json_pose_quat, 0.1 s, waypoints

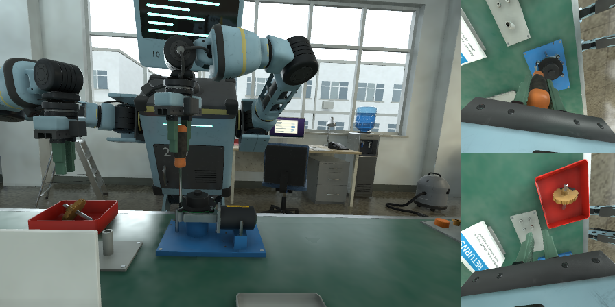R 434 -253 187, 1 0 -100, -100 2 -1, 19. L 437 16 248, 1 1 -100, -85 53 0, 29. Base. Camera 995 107 318, -99 6 -15, 5 100 4
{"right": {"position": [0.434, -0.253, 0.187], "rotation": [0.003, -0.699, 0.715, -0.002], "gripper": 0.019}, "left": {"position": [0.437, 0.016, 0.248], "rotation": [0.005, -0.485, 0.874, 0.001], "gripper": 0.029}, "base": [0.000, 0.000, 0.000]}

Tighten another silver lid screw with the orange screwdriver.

{"right": {"rotation": [-0.001, -0.699, 0.716, -0.001]}, "left": {"position": [0.437, 0.016, 0.247], "rotation": [0.001, -0.391, 0.920, 0.002], "gripper": 0.000}}
